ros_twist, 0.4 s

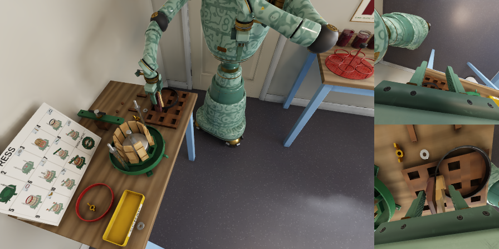R 597 -133 908, 1 0 -100, -94 -34 0, 55. L 326 173 1114, 0 0 -100, 89 45 0, 45. Base. Camera 1066 455 1628, -46 -39 -80, -58 81 -6

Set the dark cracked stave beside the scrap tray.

right_twist: {linear: {x: -0.001, y: 0.001, z: 0.058}, angular: {x: 0.00, y: 0.00, z: 0.00}}
right_gripper: {position: 0.055}
left_twist: {linear: {x: 0.000, y: 0.000, z: 0.000}, angular: {x: 0.00, y: 0.00, z: 0.00}}
left_gripper: {position: 0.045}
cmd_vel: {linear: {x: 0.000, y: 0.000}, angular: {z: 0.000}}
